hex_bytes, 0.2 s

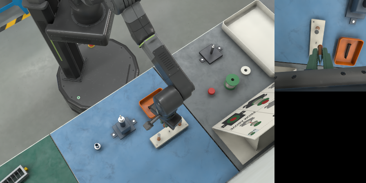R 53 1176 385, 0 100 0, -73 0 68, 11. Camera 1312, -4 91 40, 100 5 0

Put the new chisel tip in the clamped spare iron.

8F195166E807800761FFC
